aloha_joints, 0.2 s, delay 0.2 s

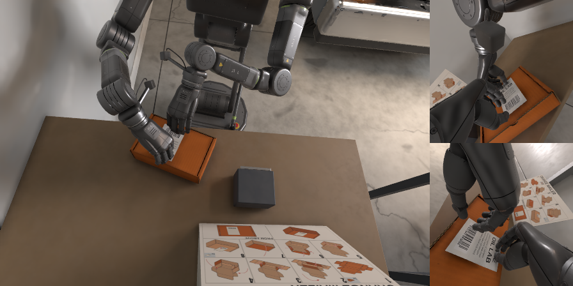R joints 60 20 -39 71 66 -76 -45, 602 -97 891, 14 -1 -99, 31 95 3, 6, tips 15 36 124, 21 57 126, 4 57 125, -13 58 122, -27 60 110. L joints 53 2 -55 99 9 -93 43, 508 -66 916, 16 3 -99, -95 26 -15, 16, tips 15 -31 124, 21 -62 125, 4 -62 126, -13 -62 122, -28 -65 109. Torso joints 276. Base. Camera 854 46 1570, -43 2 -90, -17 98 10
[0.919, 0.040, -0.964, 1.732, 0.159, -1.630, 0.756, 0.17, 0.015, -0.031, 0.124, 0.021, -0.062, 0.125, 0.004, -0.062, 0.126, -0.013, -0.062, 0.122, -0.028, -0.065, 0.109, 1.042, 0.345, -0.678, 1.238, 1.159, -1.332, -0.787, 0.06, 0.015, 0.036, 0.124, 0.021, 0.057, 0.126, 0.004, 0.057, 0.125, -0.013, 0.058, 0.122, -0.027, 0.060, 0.110, 0.276, 0.000, 0.000, 0.000]

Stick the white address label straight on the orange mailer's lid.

[0.947, 0.224, -0.813, 1.689, 0.530, -1.512, 0.458, 0.17, 0.015, -0.031, 0.124, 0.021, -0.062, 0.125, 0.004, -0.063, 0.126, -0.013, -0.063, 0.122, -0.028, -0.065, 0.109, 1.035, 0.343, -0.682, 1.231, 1.156, -1.326, -0.794, 0.09, 0.014, 0.035, 0.125, 0.022, 0.060, 0.127, 0.004, 0.057, 0.125, -0.013, 0.058, 0.122, -0.027, 0.060, 0.109, 0.276, 0.000, 0.000, 0.000]
